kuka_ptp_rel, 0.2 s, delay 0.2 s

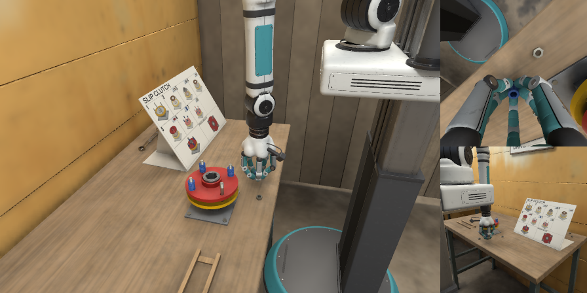R joints -38 52 130 1 -2 39, 321 201 37, 0 0 -100, 100 -5 0, 15, tips 0 -15 146, 15 -5 147, 9 12 147, -9 12 147, -15 -5 146. Torso joints 893. Base. Camera 189 940 591, 28 -81 -51, -95 -30 -4

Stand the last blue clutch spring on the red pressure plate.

PTP_REL {A1 -3.30, A2 -4.95, A3 0.52, A4 -2.88, A5 4.44, A6 6.18}
GRIP(0.0)
